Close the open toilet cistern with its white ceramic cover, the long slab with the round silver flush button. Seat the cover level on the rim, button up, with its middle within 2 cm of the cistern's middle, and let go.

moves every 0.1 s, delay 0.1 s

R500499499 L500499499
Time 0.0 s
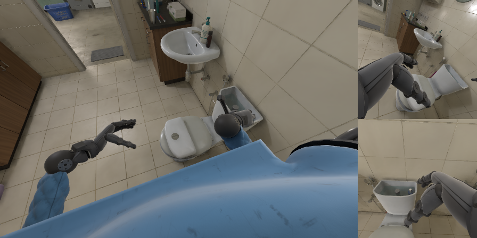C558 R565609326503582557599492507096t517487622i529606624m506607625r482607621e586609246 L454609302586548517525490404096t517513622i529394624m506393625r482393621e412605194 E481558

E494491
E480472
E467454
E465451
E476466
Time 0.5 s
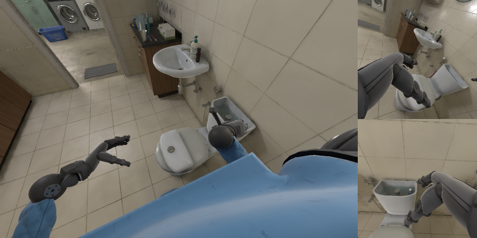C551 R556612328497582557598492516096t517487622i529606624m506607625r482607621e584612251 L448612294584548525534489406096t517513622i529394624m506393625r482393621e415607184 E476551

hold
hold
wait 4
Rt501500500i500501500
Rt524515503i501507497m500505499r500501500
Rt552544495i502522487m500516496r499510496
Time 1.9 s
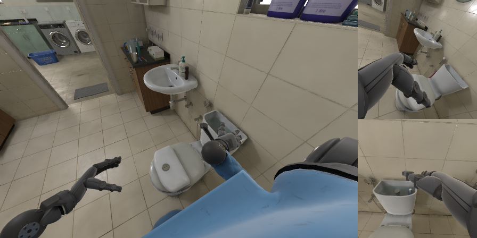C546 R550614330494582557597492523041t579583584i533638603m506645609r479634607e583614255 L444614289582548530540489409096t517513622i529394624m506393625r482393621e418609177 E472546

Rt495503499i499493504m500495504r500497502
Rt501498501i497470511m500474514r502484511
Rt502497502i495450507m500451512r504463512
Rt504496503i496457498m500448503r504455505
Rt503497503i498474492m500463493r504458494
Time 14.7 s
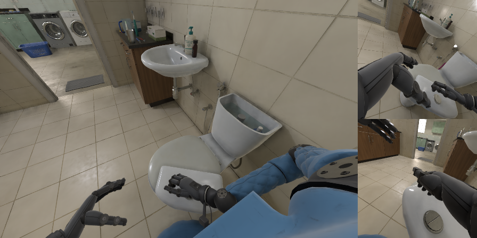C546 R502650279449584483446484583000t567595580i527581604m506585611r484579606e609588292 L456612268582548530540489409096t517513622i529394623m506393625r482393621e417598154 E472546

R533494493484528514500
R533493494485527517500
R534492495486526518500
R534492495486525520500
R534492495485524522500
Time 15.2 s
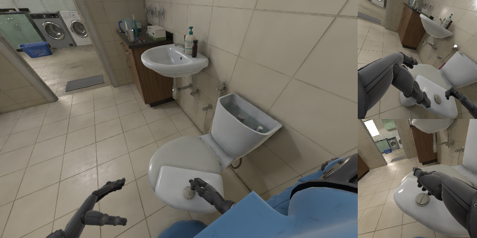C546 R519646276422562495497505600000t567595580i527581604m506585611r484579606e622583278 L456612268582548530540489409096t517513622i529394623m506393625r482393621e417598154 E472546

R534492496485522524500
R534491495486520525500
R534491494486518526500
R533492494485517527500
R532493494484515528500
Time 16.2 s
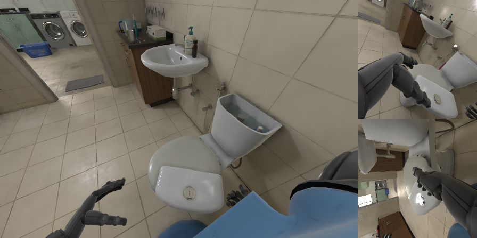C546 R555636272410482539512576564000t567595580i527581604m506585611r484579606e630573270 L456612268582548530540489409096t517513622i529394624m506393625r482393621e417598154 E472546

R522524493479504527500
R519538494479503525500e486525493
R514548496484501519500e481531489
R509551498489500512500e477534484
R505545498493501506500
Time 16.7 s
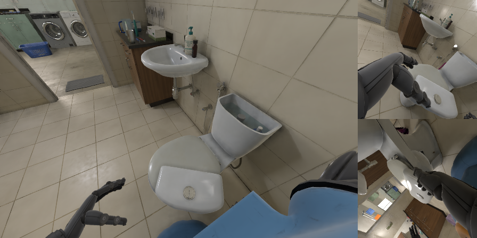C546 R567651270427459555474591533000t567595580i527581604m506585611r484579606e625584266 L456612268582548530540489409096t517513622i529394623m506393625r482393621e417598154 E472546

R503536499496501503500
R502525500
R501516500
R501508499499500499500
hold
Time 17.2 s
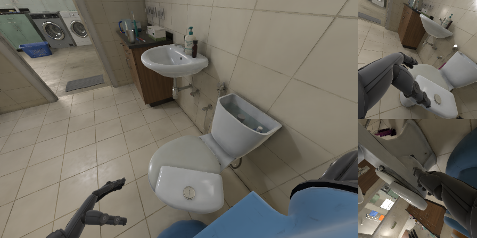C546 R569670270430458558468591527000t567595580i527581604m506585611r484579606e614596258 L456612268582548530540489409096t517513622i529394624m506393625r482393621e417598154 E472546

R500499500
hold
hold
hold
Rt502498501i500501502
Rt512478514i500506511m500503503r500502502
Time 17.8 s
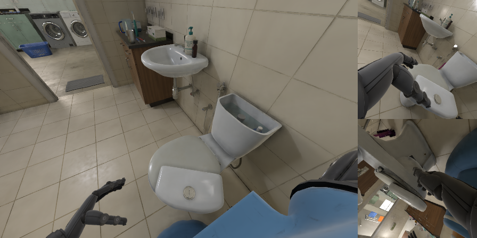C546 R568670270430459558469591526000t567595580i527581605m506585611r484579606e614597258 L456612268582548530540489409096t517513622i529394624m506393625r482393621e417598154 E472546

Rt506447533i501517518m500509508r499508508
Rt478420542i502525514m500515511r499518513
Rt443415529i501518506m500514509r498520512
Rt450446513i500505501r499516507
Rt466471499i500499501m500506502
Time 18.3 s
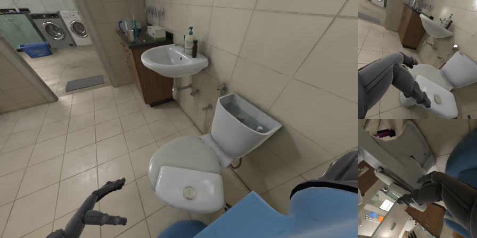C546 R568670270430459558469591526082t540506626i529608623m506602623r483600620e614596258 L456612268582548530540489409096t517513622i529394624m506393625r482393621e417598154 E472546

Rt487488497m500505501r500504500
Rt493493498r500503500
Rt497501500i500499500m500499500r500500499
R498499500t498508501i499494501m500492500r501493500
R493499502t499514501i499490500m500488500r501488500
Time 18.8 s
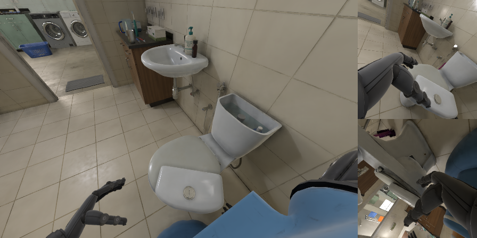C546 R568670270430459558469591526096t517489622i529602625m506606624r482605621e614597258 L456612268582548530540489409096t517513622i529394624m506393625r482393621e417598154 E472546

R485499504t500512501i499491499m500488500r501487500
R478499507i499494498m500489500r501489500
R472499509500499500500i500499499m500495500r500495500
R467498510t500502498i500497500m500496500r500497500
R467498510t500502500i499493500m500496500r500499500
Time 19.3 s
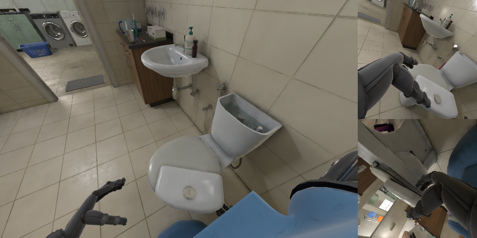C546 R557671273429459558469591526071t517503624i528591624m506590624r484589621e613597260 L456612268582548530540489409096t517513622i529394624m506393625r482393621e417598154 E472546

R469499509500499500500t500500499i500497500m500498500
R474499507t500505500i500497500m500498500
R478499507t500501500i500502500m500501500
R482499505e493505506
R485499504500499500500t500498500
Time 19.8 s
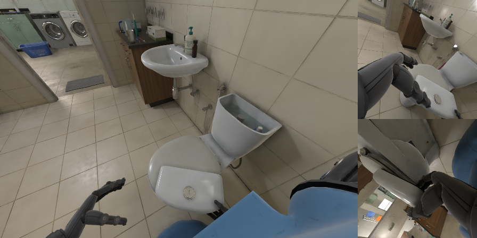C546 R542670278429459558468591526064t517507624i527587625m506588624r484588621e609600262 L456612268582548530540489409096t517513622i529394624m506393625r482393621e417598154 E472546

R489499503
R493499502
R496499502
hold
Rt499503500
Rt499504500
Ri500499500m500499500r500499500
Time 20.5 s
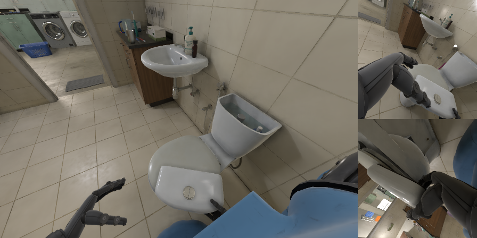C546 R538670278428460557469592525068t517504623i527588625m506588624r484588621e608601264 L456612268582548530540489409096t517513622i529394623m506393625r482393621e417598154 E472546

Rt500502500i499494500m500495500r500495500
Rt500501500
Ri499494500m500495500r500495500
Rt500501501i499495500m500495500r500495500
Ri500495500m500495500r500495500
Ri500495500m500495500r500495500
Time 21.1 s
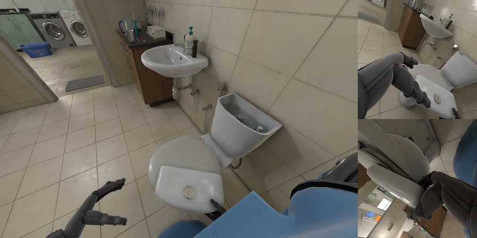C546 R538670278428460557468591525061t517502623i527579625m506581625r484581621e607601264 L456612268582548530540489409096t517513622i529394624m506393625r482393621e417598154 E472546

R498499501i500495500m500495500r500495500
Rt500502500i500495500m500495500r500495500
Ri500495500m500495500r500495500
Ri500495500m500495500r500495500
Ri500501500m500495500r500495500
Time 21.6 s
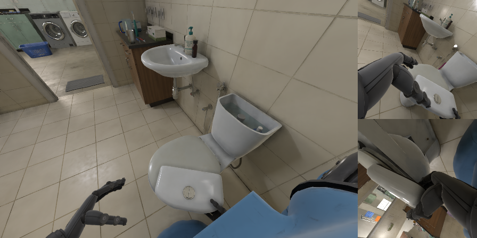C546 R538670278428460557469592525054t517502623i526572625m506573625r485574621e607601264 L456612268582548530540489409096t517513622i529394624m506393625r482393621e417598154 E472546

Rt500504501i500499500m500499500r501494500
Rt500511500i500496499m500499499
Rr500499500
R499496501501500502500m500498499r500498499
R499493500503500504500i500496499m500497499r500497499
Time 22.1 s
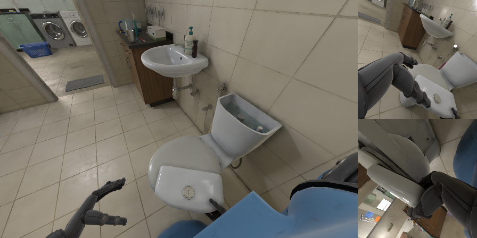C546 R537670279428460557469592525048t517508623i526572624m506572624r485571621e608601264 L456612268582548530540489409096t517513622i529394624m506393625r482393621e417598154 E472546

R499490501505500506500t500506501i500494499r500497499
R499485501506500508500t500506501m500495499r500497499
R498481501505500507500i499490499
R497480501t500508500m500491498r500497499
R498478502t500509500i499485498m500489498
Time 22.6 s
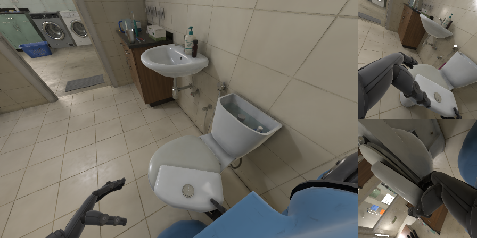C546 R538665278431453555463588530053t517509624i526578625m506578625r485575621e608601264 L456612268582548530540489409096t517513622i529394624m506393625r482393621e417598154 E472546

R498480501
R498486500t501509500r500497499
hold
R499494501503500504500
hold
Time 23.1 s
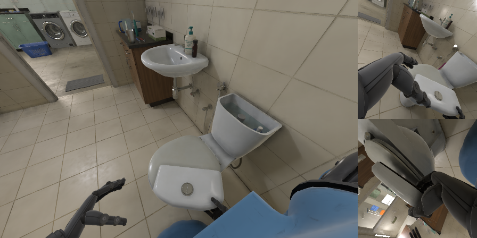C546 R537661278431454555464589529054t516509623i527580625m506580625r485576621e612598265 L456612268582548530540489409096t517513622i529394624m506393625r482393621e417598154 E472546

hold
R498495500t502509500r500498500
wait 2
R499495501
R502497502501498503500
R506499503500497501500
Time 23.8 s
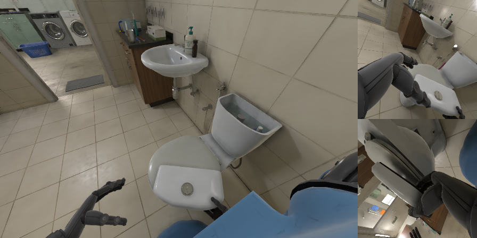C546 R538661279431453555464588529053t516510623i526580625m506580626r485577621e611598265 L456612268582548530540489409096t517513622i529394623m506393625r482393621e417598154 E472546

R509503503500495499500
R510507503499495498500
R509510504498496498500
R508511503498496498500t502505500r500497500
R504510501i498484497
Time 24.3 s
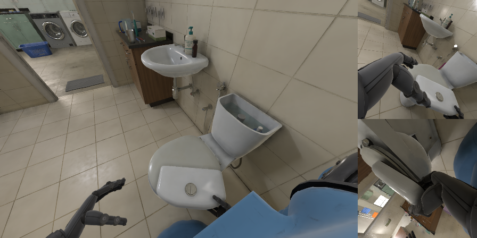C546 R542666281425459551466591523045t517515623i526578625m506577625r485575621e613596268 L456612268582548530540489409096t517513622i529394624m506393625r482393621e417598154 E472546

R502511498i499489498m500493498
R500505499t499500500i500498500m500499500r500500499
Rt499499500i500504500m500503500r500502500
Rt499499500i500505501m500504501r500503500
Rt500498500i500505500m500504500r500503500
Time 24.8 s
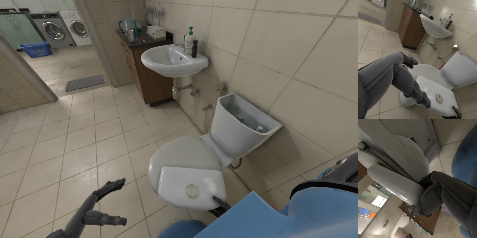C546 R543670281424459550466591523045t517515623i526576625m506577625r485575621e611598268 L456612268582548530540489409096t517513622i529394624m506393625r482393621e417598154 E472546

Rt500497500i500504500m500504500r500503500
Rt500494500i501507500m500507500r499508500
Rt500490500i501509500m500510500r499511500
Rt500490500m500507499
Rt500492500i500503499
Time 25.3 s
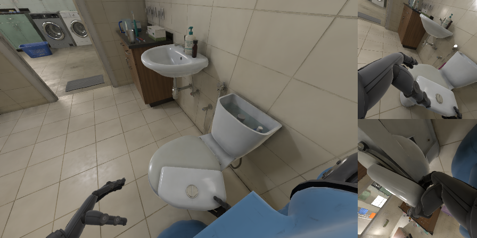C546 R543670281424460550466591522065t517505623i527587625m506587625r484585621e611598268 L456612268582548530540489409096t517513622i529394624m506393625r482393621e417598154 E472546

Rt500499500
Rt500503500
Rt500504500
Rt500503500
hold
R499499499
R496499499500504500500
R492499499500508500500
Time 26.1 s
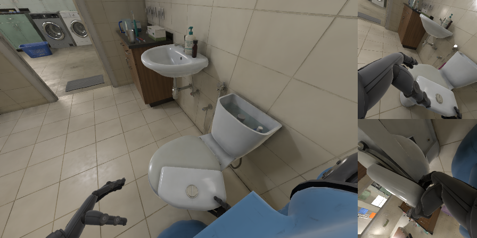C546 R542670281424459551466591523067t517505623i527588625m506588624r484588621e610598268 L456612268582548530540489409096t517513622i529394623m506393625r482393621e417598154 E472546

R490499498500509500500
R490499497500508500500
R493499497500506500500t500501500
R496499498500504500500
R498499499
